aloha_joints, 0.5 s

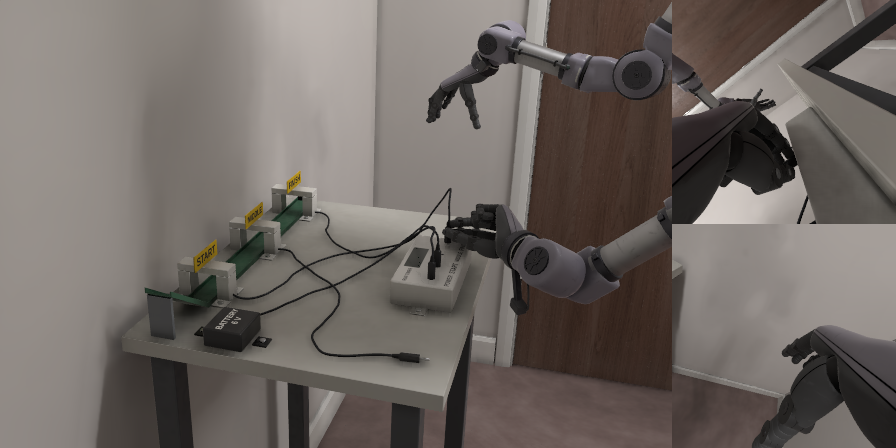R joints 17 -8 85 -8 -65 1, 585 -215 134, 0 0 -100, 100 0 0, 96, tips 15 -12 123, 26 105 124, 5 106 125, -16 106 122, -40 102 103. L joints -28 9 73 -34 53 -58, 340 256 67, 99 10 -3, -10 99 -2, 5, tips 13 -38 124, 21 -59 126, 5 -56 125, -12 -43 56, -28 -40 51. Torso joints 636. Base. Camera -185 1342 556, 54 -76 -37, -81 -58 0
[-0.483, 0.154, 1.271, -0.596, 0.932, -1.006, 0.05, 0.013, -0.038, 0.124, 0.021, -0.059, 0.126, 0.005, -0.056, 0.125, -0.012, -0.043, 0.056, -0.028, -0.040, 0.051, 0.303, -0.137, 1.479, -0.142, -1.137, 0.014, 1.00, 0.015, -0.012, 0.123, 0.026, 0.105, 0.124, 0.005, 0.106, 0.125, -0.016, 0.106, 0.122, -0.040, 0.102, 0.103, 0.636, 0.000, 0.000, 0.000]

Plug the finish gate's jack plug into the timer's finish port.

[-0.483, 0.155, 1.248, -0.594, 0.932, -1.012, 0.00, 0.019, -0.065, 0.112, 0.020, -0.044, 0.120, 0.005, -0.043, 0.118, -0.012, -0.042, 0.056, -0.027, -0.039, 0.051, 0.301, -0.138, 1.484, -0.142, -1.141, 0.013, 1.00, 0.015, -0.012, 0.123, 0.026, 0.105, 0.124, 0.005, 0.106, 0.125, -0.016, 0.106, 0.122, -0.040, 0.102, 0.103, 0.635, 0.000, 0.000, 0.000]
